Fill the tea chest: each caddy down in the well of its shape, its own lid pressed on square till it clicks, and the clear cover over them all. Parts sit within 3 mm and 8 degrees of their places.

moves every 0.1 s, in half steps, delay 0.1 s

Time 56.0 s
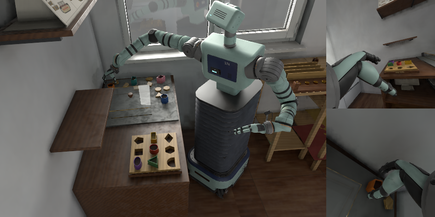C539 R388727609500600499402500517064t513501605i520578606m505577605e475653627 L584714454427562530567553552081t513510603i518411604m503410605e670716511

R492530526502508502500
R500518508502504502500
R502504500
hold
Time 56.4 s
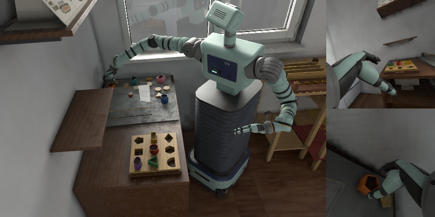C539 R384733616500600500404500527064t513501605i520578606m505577605e474661626 L584714454427562530567553552081t513510603i518411604m503410605e670716511

hold
R502504500
R502512498
R502518498
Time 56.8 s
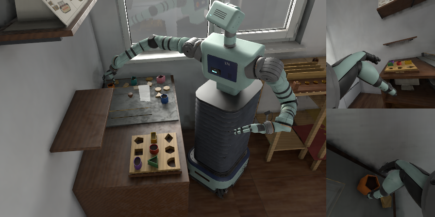C539 R384734616500600500404500527064t513501605i520578606m505577605e474662625 L584714454427562530567553552081t513510603i518411604m503410605e670716511

R502520498
R502518500500500500500
R504516500i500498500m500497500
R504508500t500506500i500493500m500492500
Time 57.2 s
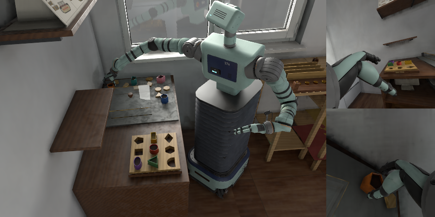C539 R384739616500600500404500527064t513501605i520578606m505577605e474666624 L584714454427562530567553552081t513510603i518411604m503410605e670716511

R502502500t500509500i500489500m500488500
Rt500509500i500489500m500488500
Rt500509500i500489500m500489500
Rt500508500i500495500m500495500
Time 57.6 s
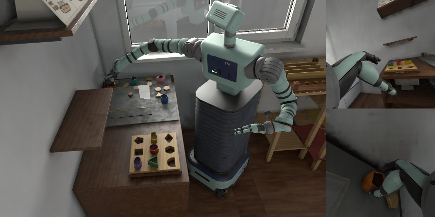C539 R384741616500600500404500527046t513508605i520568606m505566605e474668624 L584714454427562530567553552081t513510603i518411604m503410605e670716511

Rt500502499i500499499m500499499
Rt501512499i499495499m500495498
Rt501521496i499490498m500490496
Rt501524496i499489498m500489497
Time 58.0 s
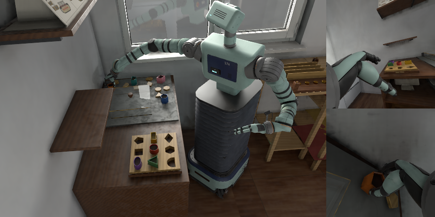C539 R384741616500600500404500527043t513509605i520565605m505564605e474668624 L584714454427562530567553552081t513510603i518411604m503410605e670716511

Rt501525494i499486497m500486496
hold
R504494498
Rt502525495
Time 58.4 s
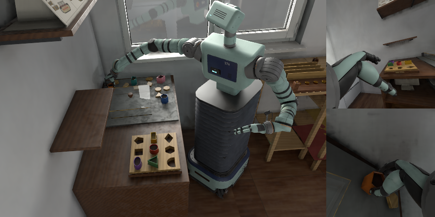C539 R384741616500600500404500527040t513511604i521564605m505563605e474668624 L584714454427562530567553552081t513510603i518411604m503410605e670716511

hold
hold
hold
R504476496500498500500
R507452490500496500500
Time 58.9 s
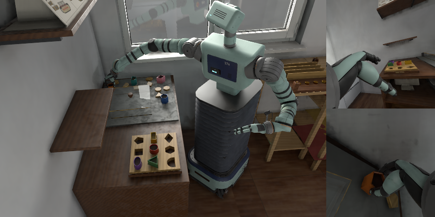C539 R385740616500600500404500527040t513510604i521563605m505562605e474667624 L584714454427562530567553552081t513510603i518411604m503410605e670716511

R513432477500492500500
R521420459500488500500
R532418438500480500500
R541426416500474500500
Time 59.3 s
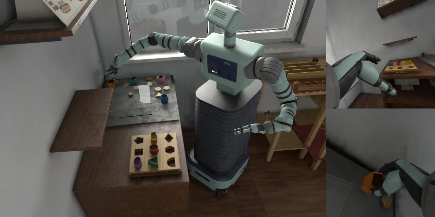C539 R387728611500600501402499521040t513510604i521563605m505562605e475654627 L584714454427562530567553552081t513510603i518411604m503410605e670716511

R548452399500468498500
R553476387498464498500
R553486385498462498500
R555490383498462498500
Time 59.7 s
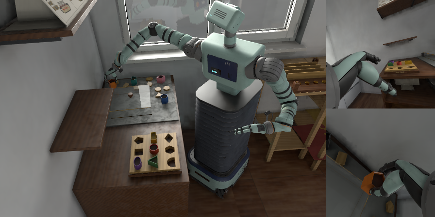C539 R397717589499600501400499498040t513510604i521563605m505562605e476639625 L584714454427562530567553552081t513510603i518411604m503410605e670716511

R555490383498462498500
R555490383498462500500
R555492383498462500500
R553494383498462500500
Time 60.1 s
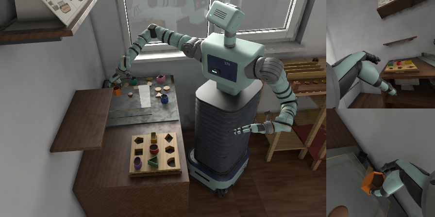C539 R409716564500600501405500469040t513510604i521563605m505562605e475644625 L584714454427562530567553552081t513510603i518411604m503410605e670716511

R553496383498462500500
R553496383500462500500
R555498383500462500500t503526495
R555500385498464500500
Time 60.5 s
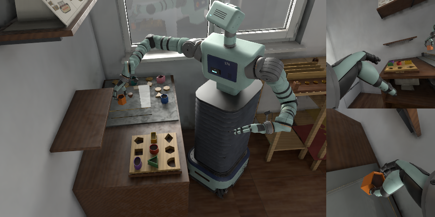C539 R420716538500600501418500443040t513510604i521563605m505562605e469660618 L584714454427562530567553552081t513510603i518411604m503410605e670716511

R553500385498464500500
R553502385498462500500
R553504387498462500500
R553504387498464500500
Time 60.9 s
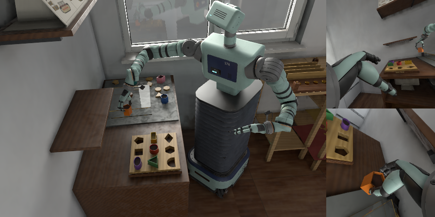C539 R432717512499600501437500422040t514510604i521563605m505562605e464673602 L584714454427562530567553552081t513510603i518411604m503410605e670716511

R553506387498464500500
R551510391498466500500
R544514405498470500500
R537518424498476500500
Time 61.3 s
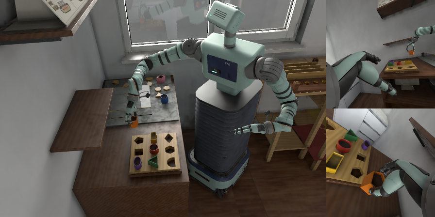C539 R444719487500600500461500408040t514510604i521563605m505562605e463681581 L584714454427562530567553552081t513510603i518411604m503410605e670716511

R525524455498484500500
R511528481500492500500
R502516494
hold
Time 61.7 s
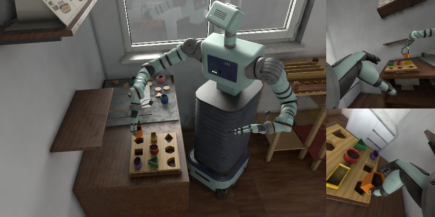C539 R450725475500600501474501404040t514510604i521563605m505562605e465685570 L584714454427562530567553552081t513510603i518411604m503410605e670716511

R500498504
hold
R502498502498500500500
hold
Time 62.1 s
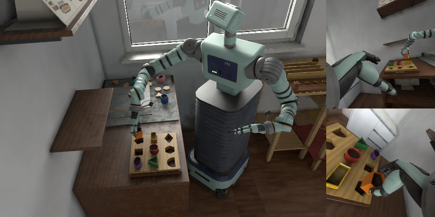C539 R450726475500600500474500404040t514510604i521563605m505562605e465686570 L584714454427562530567553552081t513510603i518411604m503410605e670716511

R500500502
R500508502498498502500t500526495i497486498
R500516502498496502500
R500520502
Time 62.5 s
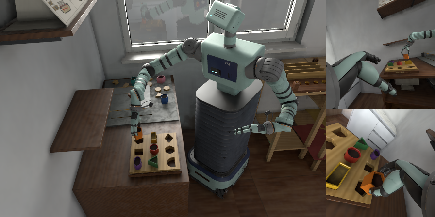C539 R450727475499600499474499403040t514510604i521563605m505562605e465687571 L584714454427562530567553552081t513510603i518411604m503410605e670716511

R500522502
R502524500
R504522500
R502516502
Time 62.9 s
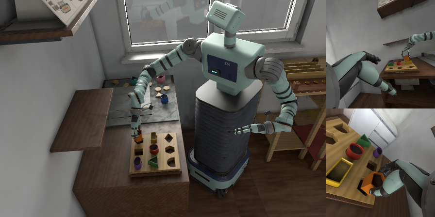C539 R449733475499600499476499403040t513510605i520563606m505562605e467689571 L584714454427562530567553552081t513510603i518411604m503410605e670716511

R500510502
R502508502
R502506502
hold
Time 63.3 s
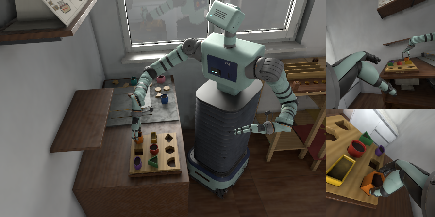C539 R450736475499600499475499403040t513510605i520563606m505562605e468691571 L584714454427562530567553552081t513510603i518411604m503410605e670716511

hold
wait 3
R500498502
hold
hold
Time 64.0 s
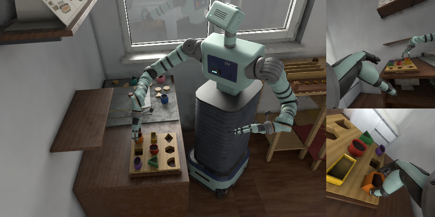C539 R449737475499600499475499403040t513510605i520563606m505562605e468691571 L584714454427562530567553552081t513510603i518411604m503410605e670716511

R500496502500498502500
hold
R500498502500500500500
R500502502
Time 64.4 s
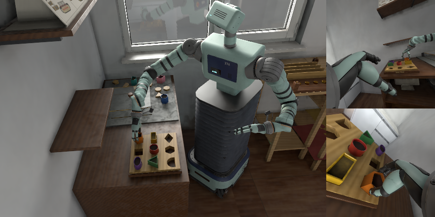C539 R449737475499600499476498403040t513510605i520563606m505562605e468691571 L584714454427562530567553552081t513510603i518411604m503410605e670716511

R502506502
R502508502
R500508502
R500506502
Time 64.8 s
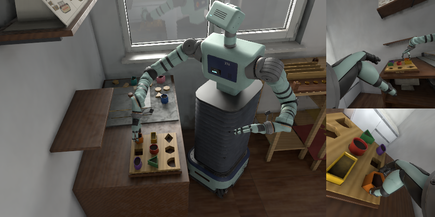C539 R449739475499600499476499403040t513510605i520563606m505562605e468692571 L584714454427562530567553552081t513510603i518411604m503410605e670716511

R500504502t501520497i498489498m501491498
Rt500507499i499496499m500497499
Rt500499500i500501500m500501500
Ri500501500m500501500
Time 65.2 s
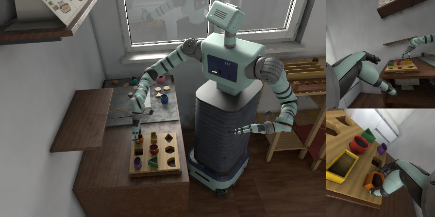C539 R449740475499600499476499403041t514510605i520564606m505563605e469693570 L584714454427562530567553552081t513510603i518411604m503410605e670716511

Rt499498500i500502500m500502500
Rt499498500i500502500m500502500
Rt499495500i499507500m500507500
Rt499492500i499513499m500511500
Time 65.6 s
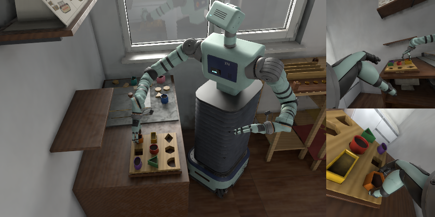C539 R449740475499600499476499403046t514507605i521566606m505565605e469693571 L584714454427562530567553552081t513510603i518411604m503410605e670716511

Rt500495500i499511499
Rt500498500i500505500
hold
Ri500498500m501501500
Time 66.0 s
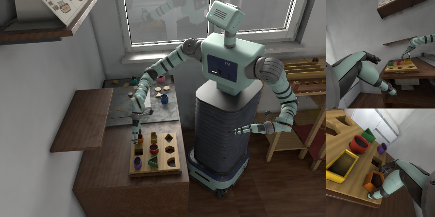C539 R449740475499600499476499403063t513501605i520578606m505576605e468693571 L584714454427562530567553552081t513510603i518411604m503410605e670716511

R502496502t500501500
R502494502
R502490500
R502474500
R504460506500496500500
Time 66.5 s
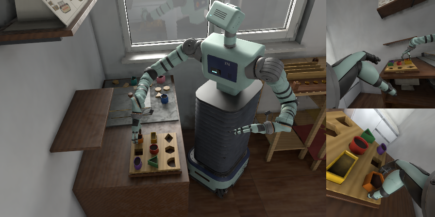C539 R449739475499600499476499403061t513502605i520576605m506576605e468692571 L584714454427562530567553552081t513510603i518411604m503410605e670716511

R512454527500484500500
R521452551500468500500
R530462574502454500500
R535474586502446498500
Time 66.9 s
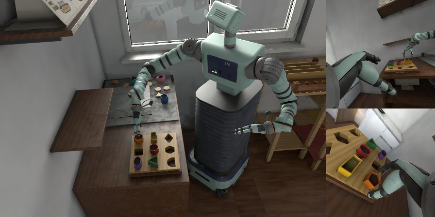C539 R452730483498600499493498400061t513502605i520576605m506576605e465687577 L584714454427562530567553552081t513510603i518411604m503410605e670716511

R538484593502442498500e501484574
R538486595502440498500
R538486593502440498500
R538488593502440498500
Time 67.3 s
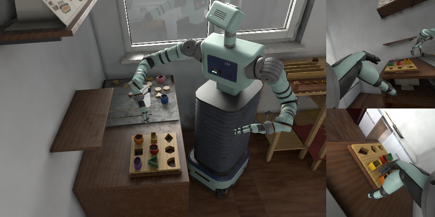C539 R460726503498600499536500407061t513502605i520576605m506576605e465683594 L584714454427562530567553552081t513510603i518411604m503410605e670716511

R538490595502438498500
R538492595502440498500
R538494593502440496500
R540496593502440496500
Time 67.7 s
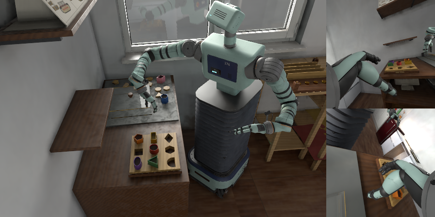C539 R468725524499600499573500432061t513502605i520576605m506576605e467677607 L584714454427562530567553552081t513510603i518411604m503410605e670716511

R538498593502440498500
R538500595504440500500
R540502595504440498500
R540504593502440498500
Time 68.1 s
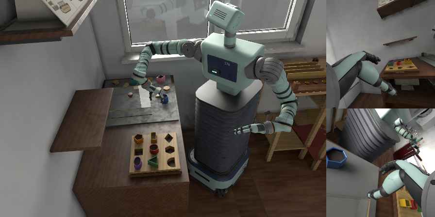C539 R476725545499600499596501471061t513502605i520576605m506576605e470670617 L584714454427562530567553552081t513510603i518411604m503410605e670716511

R538506593502440498500
R539508591502442498500
R533514580502448500500
R528518566502458500500e515490519
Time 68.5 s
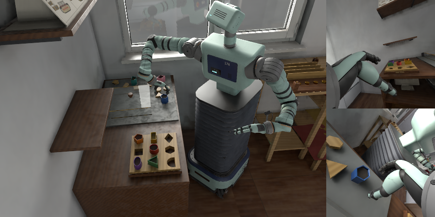C539 R484727564500600499599500515061t513502605i520576605m506576605e473661624 L584714454427562530567553552081t513510603i518411604m503410605e670717511

R519524543502474498500
R511526523502486500500
R505516510
hold
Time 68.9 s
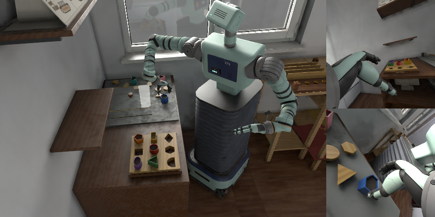C539 R487732572500600500595500532061t513502605i520576605m506576605e476661628 L584714454427562530567553552081t513510603i518411604m503410605e670716511

hold
hold
hold
R502504500
R502514498
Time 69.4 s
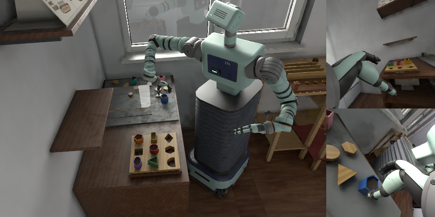C539 R487733572500600500595500532061t513502605i520576605m506576605e476662628 L584714454427562530567553552081t513510603i518411604m503410605e670716511

R502520498
R502522498500498500500
R502520500
R502516500500500500500t500502500i500497500m500497500
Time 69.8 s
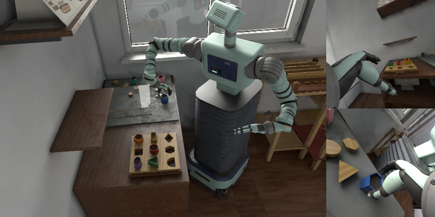C539 R487738572500600500594500533061t513502605i520576605m506576605e476667627 L584714454427562530567553552081t513510603i518411604m503410605e670716511

R502510500t500508500i500491500m500492500
R502504500t500511500i500487500m500488500
Rt500511500i500488500m500488500
Rt500510500i500495500m500495500
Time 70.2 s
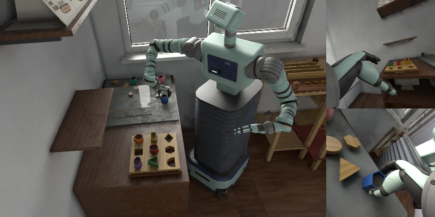C539 R487741572500600500594499533045t513509605i520567605m506567606e477670627 L584714454427562530567553552081t513510603i518411604m503410605e670716511

Rt500504500i500499500m500499499
Rt501514498i499495499m499495498
R502494500t502523495i499489498m499490496
R502480494500502500500t502525495i499488498m499488497
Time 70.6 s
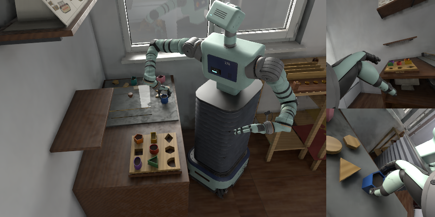C539 R487741572500600500594500533043t513511605i520566605m505566605e477670627 L584714454427562530567553552081t513510603i518411604m503410605e670716511

R501464484500506500500t502525495i499486498m500486497
R503460456500516500500
R504464428500526500500m500487497
R506468404500532500500t501526494
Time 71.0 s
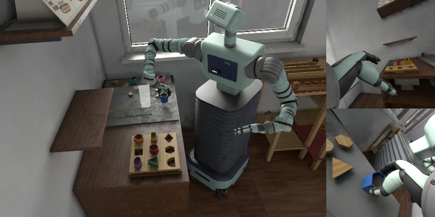C539 R488734565500600500597500524042t513511605i520565605m506565605e474668625 L584714454427562530567553552081t513510603i518411604m503410605e670716511

R507470388498536500500
R507472380498540500500
R507474380498542500500
R509476378498542500500e481544421
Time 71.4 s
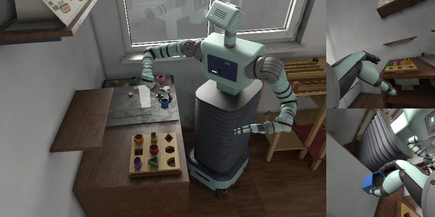C539 R489728540500600501600500496042t513511605i520565605m506565605e469676611 L584714454427562530567553552081t513510603i518411604m503410605e670716511

R509478378498542500500e485542415
R507480378498540500500e489534413
R507480378498540500500
R509482378498542502500
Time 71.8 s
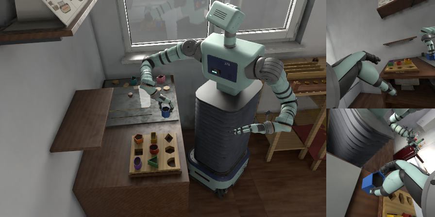C539 R491724513501600501594500466042t513511605i520565605m506565605e465684592 L584714454427562530567553552081t513510603i518411604m503410605e670717511

R509484378496542502500
R507488378496542502500
R507490380498542502500
R507492380498542502500
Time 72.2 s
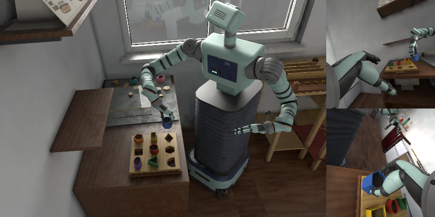C539 R492722486500600501579501439042t513511605i520565605m506565605e465687571 L584714454427562530567553552081t513510603i518411604m503410605e670716511

R507494384496540502500
R506500398496534502500
R505508418496528502500
R505518450496520502500
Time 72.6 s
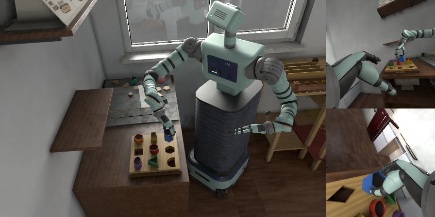C539 R494722461500600501560501420042t513511605i520565605m506565605e470687552 L584714454427562530567553552081t513510603i518411604m503410605e670716511

R503524476498510502500
R500516492498504500500
hold
hold
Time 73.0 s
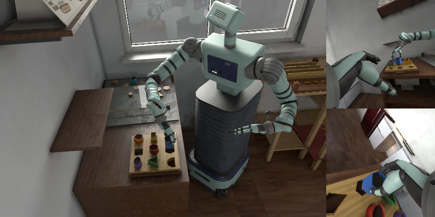C539 R494726456500600500554500416042t513511605i520565605m506565605e474689546 L584714454427562530567553552081t513510603i518411604m503410605e670716511

hold
R502504502
R502512502
R500520502
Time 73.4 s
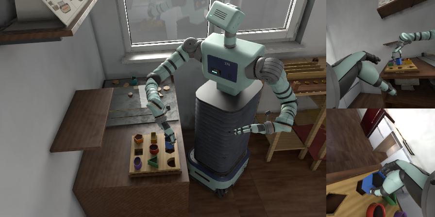C539 R494727456500600500554500416042t513511605i520565605m506565605e474689547 L584714454427562530567553552081t513510603i518411604m503410605e670716511

R500522502
R502522502
R502522502
R500518502
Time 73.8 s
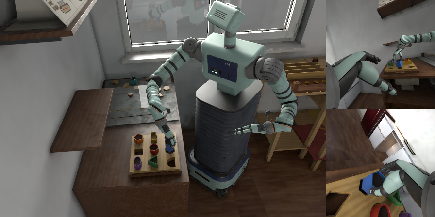C539 R494733456500600500554500416042t513511605i520565605m506565605e475692547 L584714454427562530567553552081t513510603i518411604m503410605e670716511

R500514502
R500510502
R502508502
hold
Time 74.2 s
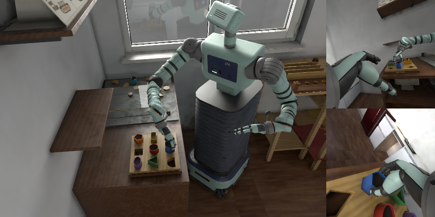C539 R494737456500600500554500416042t513511605i520565605m506565605e477694547 L584714454427562530567553552081t513510603i518411604m503410605e670716511

R500498502
hold
hold
R500502502
R500508502t503526494
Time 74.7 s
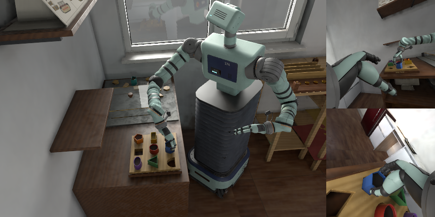C539 R494737456500600500554500416042t513511605i520565605m506565605e477694547 L584714454427562530567553552081t513510603i518411604m503410605e670716511

R502510502
R502508502
R500506502
R500504502t501519496i499489498m499490497
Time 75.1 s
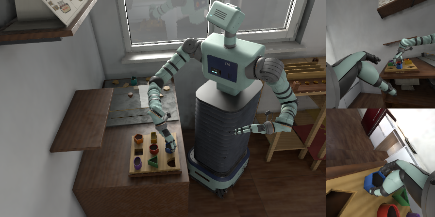C539 R494740456500600500554500416042t514511605i520565606m506565605e478695547 L584714454427562530567553552081t513510603i518411604m503410605e670716511

Rt500507499i500496499m500497499
Rt500499500i500501500m500501500
Ri500502500m500502500
Rt500499500i500502500m500502500
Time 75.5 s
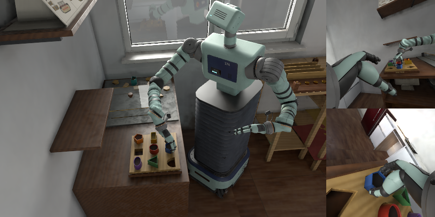C539 R494741456500600500554500416046t514508604i520567605m506567605e478696547 L584714454427562530567553552081t513510603i518411604m503410605e670716511

Rt500499500i500503500m500502500
Rt500496500i500505500m500505500
Rt500493500i500508500m500508500
Rt499495500i500506500
hold
Rt499500500
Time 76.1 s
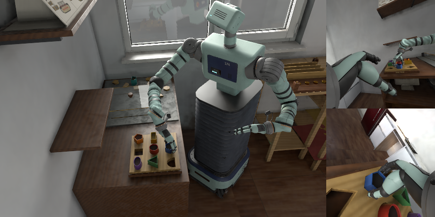C539 R494741456500600500554500416059t513503605i520575605m506575605e478696547 L584714454427562530567553552081t513510603i518411604m503410605e670716511

hold
R502494502
hold
R500490502
R500474504
